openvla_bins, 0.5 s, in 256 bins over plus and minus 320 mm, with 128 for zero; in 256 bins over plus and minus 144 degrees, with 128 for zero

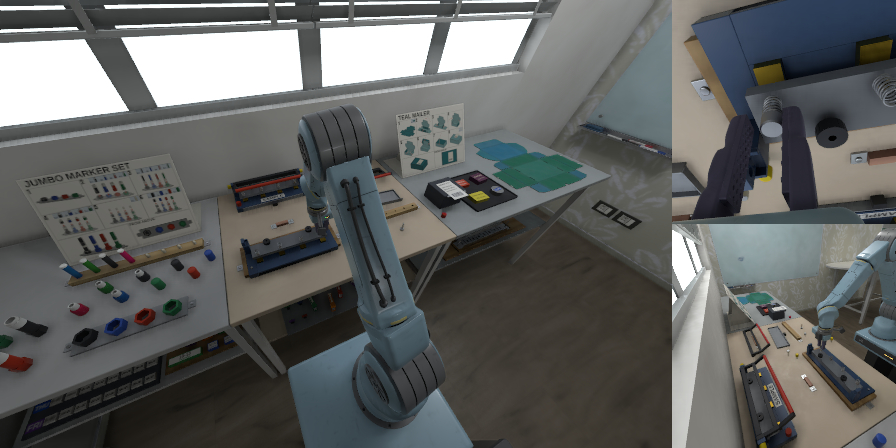R -61 18 809, -1 70 71, -92 27 -28, 22. Head -23 46. Camera 669, 0 -70 -72

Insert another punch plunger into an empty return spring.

129 108 131 128 128 128 101 128 128
